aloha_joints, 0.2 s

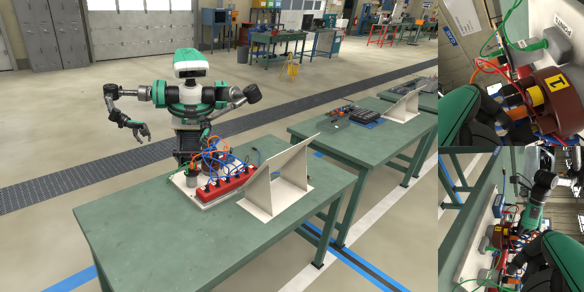R joints 46 95 -39 115 153 -52 -133, 466 -247 179, 66 40 -64, -42 90 12, 15, tips 15 26 124, 15 69 125, 6 43 74, -10 40 66, -21 39 59. L joints 126 35 -129 134 19 -86 48, 515 138 142, 64 65 -42, -72 69 -2, 0, tips 15 -36 124, 16 -56 124, 7 -45 63, -10 -43 56, -22 -41 51. Torso joints 198. Base. Camera 1865 50 917, -87 8 -48, 7 100 4
[2.197, 0.618, -2.253, 2.334, 0.334, -1.509, 0.840, 0.00, 0.015, -0.036, 0.124, 0.016, -0.056, 0.124, 0.007, -0.045, 0.063, -0.010, -0.043, 0.056, -0.022, -0.041, 0.051, 0.802, 1.651, -0.687, 2.015, 2.669, -0.907, -2.322, 0.16, 0.015, 0.026, 0.124, 0.015, 0.069, 0.125, 0.006, 0.043, 0.074, -0.010, 0.040, 0.066, -0.021, 0.039, 0.059, 0.198, 0.000, 0.000, 0.000]

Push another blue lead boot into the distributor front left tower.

[2.153, 0.684, -2.261, 2.350, 0.237, -1.444, 0.795, 0.00, 0.019, -0.070, 0.106, 0.023, -0.025, 0.107, 0.007, -0.045, 0.063, -0.010, -0.043, 0.055, -0.021, -0.041, 0.052, 0.793, 1.640, -0.695, 2.009, 2.660, -0.903, -2.328, 0.16, 0.015, 0.026, 0.124, 0.014, 0.069, 0.125, 0.006, 0.044, 0.074, -0.010, 0.040, 0.065, -0.021, 0.039, 0.059, 0.203, 0.000, 0.000, 0.000]
